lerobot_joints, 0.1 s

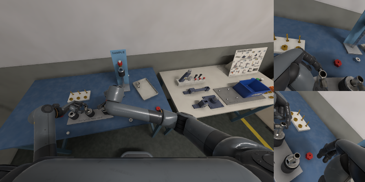R joints 38 9 -66 101 11 -78 49, 455 174 159, 0 0 -100, 82 57 0, 69, tips 17 4 124, 27 90 124, 6 89 124, -13 40 66. L joints -16 15 26 115 60 -79 20, 424 368 110, 6 -75 -66, -92 -30 26, 18, tips 15 -22 123, 25 -68 125, 6 -45 63, -14 -43 56. Torso joints 798. Base. Head 0 52. Camera 125 0 696, 62 0 -79, 0 -100 0
{"right_j1.pos": 38.2, "right_j2.pos": 9.0, "right_j3.pos": -66.0, "right_j4.pos": 101.5, "right_j5.pos": 11.5, "right_j6.pos": -77.8, "right_j7.pos": 48.5, "right_grip.pos": 72, "right_thumb_x.pos": 16.6, "right_thumb_y.pos": 3.9, "right_thumb_z.pos": 123.7, "right_index_x.pos": 27.5, "right_index_y.pos": 89.7, "right_index_z.pos": 124.5, "right_middle_x.pos": 5.6, "right_middle_y.pos": 89.3, "right_middle_z.pos": 124.3, "right_ring_x.pos": -13.1, "right_ring_y.pos": 40.0, "right_ring_z.pos": 66.3, "left_j1.pos": -15.9, "left_j2.pos": 15.0, "left_j3.pos": 26.5, "left_j4.pos": 115.0, "left_j5.pos": 59.8, "left_j6.pos": -79.0, "left_j7.pos": 20.4, "left_grip.pos": 19, "left_thumb_x.pos": 15.4, "left_thumb_y.pos": -21.6, "left_thumb_z.pos": 123.2, "left_index_x.pos": 25.4, "left_index_y.pos": -67.8, "left_index_z.pos": 125.0, "left_middle_x.pos": 5.6, "left_middle_y.pos": -45.0, "left_middle_z.pos": 63.4, "left_ring_x.pos": -13.6, "left_ring_y.pos": -43.1, "left_ring_z.pos": 56.0, "t1.pos": 798.3, "forward.pos": 0.0, "left.pos": 0.0, "turn_left.pos": 0.0, "pan.pos": 0.0, "tilt.pos": 51.9}

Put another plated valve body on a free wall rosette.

{"right_j1.pos": 38.2, "right_j2.pos": 9.0, "right_j3.pos": -66.0, "right_j4.pos": 101.4, "right_j5.pos": 11.5, "right_j6.pos": -77.8, "right_j7.pos": 48.5, "right_grip.pos": 72, "right_thumb_x.pos": 16.5, "right_thumb_y.pos": 3.7, "right_thumb_z.pos": 123.8, "right_index_x.pos": 27.0, "right_index_y.pos": 89.6, "right_index_z.pos": 125.4, "right_middle_x.pos": 5.6, "right_middle_y.pos": 89.3, "right_middle_z.pos": 124.2, "right_ring_x.pos": -13.3, "right_ring_y.pos": 39.9, "right_ring_z.pos": 66.5, "left_j1.pos": -15.9, "left_j2.pos": 15.1, "left_j3.pos": 26.2, "left_j4.pos": 114.8, "left_j5.pos": 59.3, "left_j6.pos": -78.8, "left_j7.pos": 20.3, "left_grip.pos": 4, "left_thumb_x.pos": 20.7, "left_thumb_y.pos": -46.5, "left_thumb_z.pos": 116.3, "left_index_x.pos": 23.4, "left_index_y.pos": -43.9, "left_index_z.pos": 116.0, "left_middle_x.pos": 5.6, "left_middle_y.pos": -45.1, "left_middle_z.pos": 63.4, "left_ring_x.pos": -13.4, "left_ring_y.pos": -43.2, "left_ring_z.pos": 56.0, "t1.pos": 798.3, "forward.pos": 0.0, "left.pos": 0.0, "turn_left.pos": 0.0, "pan.pos": 0.0, "tilt.pos": 51.9}
